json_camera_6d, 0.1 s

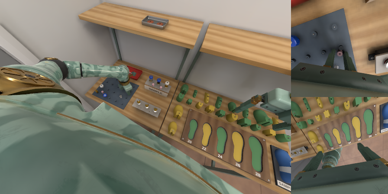R 402 75 349, 0 51 86, 84 46 -27, 110. L -135 -36 738, 0 51 86, 56 72 -42, 27. Base. Head 32 59. Camera 631, 0 -51 -86
{"right": {"position": [0.402, 0.075, 0.349], "rotation": [0.537, -0.724, 0.432, 0.843, 0.462, -0.275], "gripper": 0.110}, "left": {"position": [-0.135, -0.036, 0.738], "rotation": [0.831, -0.481, 0.279, 0.556, 0.716, -0.422], "gripper": 0.027}, "base": [0.000, 0.000, 0.000], "head": [0.566, 1.034]}

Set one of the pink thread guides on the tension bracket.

{"right": {"position": [0.402, 0.075, 0.349], "rotation": [0.537, -0.725, 0.431, 0.843, 0.462, -0.275], "gripper": 0.110}, "left": {"position": [-0.135, -0.036, 0.738], "rotation": [0.831, -0.482, 0.278, 0.556, 0.716, -0.422], "gripper": 0.009}, "base": [0.000, 0.000, 0.000], "head": [0.566, 1.034]}
